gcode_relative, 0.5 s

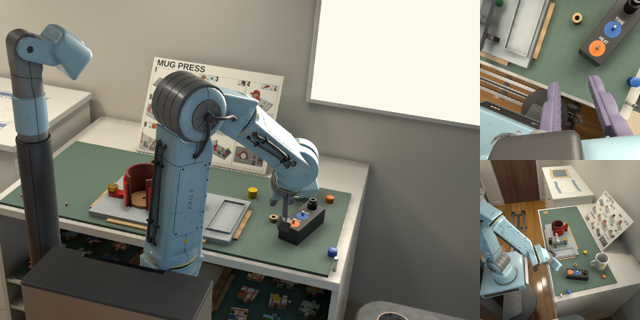R 400 -119 1021, 51 28 -82, 49 -87 0, 32. Base. Camera -819 -333 1762, 86 22 -46, 27 -96 5

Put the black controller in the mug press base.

M100 (base) -1.2 -48.4 0.0
